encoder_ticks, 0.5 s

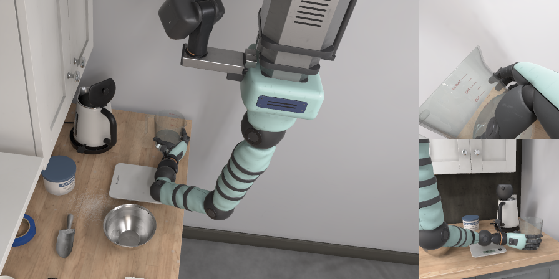R joints 32 3 69 64 1 100, 233 -461 71, 50 -85 -17, -86 -50 1, 96, tips 12 -11 123, 26 109 122, 5 106 125, -16 104 122, -39 98 105. Torso joints 532. Base. Camera 237 889 1351, -9 -73 -68, -99 -3 16
2415,2083,2830,2775,2054,3188,96,12,-11,123,26,109,122,5,106,125,-16,104,122,-39,98,105,532,0,0,2048

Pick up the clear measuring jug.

2415,2069,2894,2775,2034,3144,89,19,34,126,25,92,126,5,87,125,-16,100,123,-39,98,105,532,0,0,2048
